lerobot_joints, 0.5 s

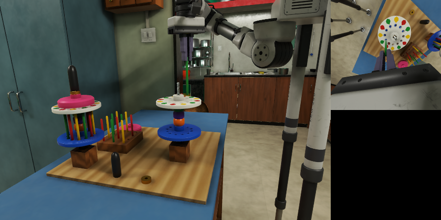R joints 43 114 -61 127 -54 96 -43, 510 157 1162, 0 -1 -100, 71 71 0, 7. Torso joints 686. Base. Camera 351 862 1172, 31 -92 -25, -95 -31 -4
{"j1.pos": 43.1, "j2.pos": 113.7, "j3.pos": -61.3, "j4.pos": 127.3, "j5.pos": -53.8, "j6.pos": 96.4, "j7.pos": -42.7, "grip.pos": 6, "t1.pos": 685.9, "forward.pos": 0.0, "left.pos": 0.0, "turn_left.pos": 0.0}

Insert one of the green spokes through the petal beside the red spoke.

{"j1.pos": 43.2, "j2.pos": 112.4, "j3.pos": -63.6, "j4.pos": 129.6, "j5.pos": -56.0, "j6.pos": 94.5, "j7.pos": -42.0, "grip.pos": 0, "t1.pos": 685.9, "forward.pos": 0.0, "left.pos": 0.0, "turn_left.pos": 0.0}
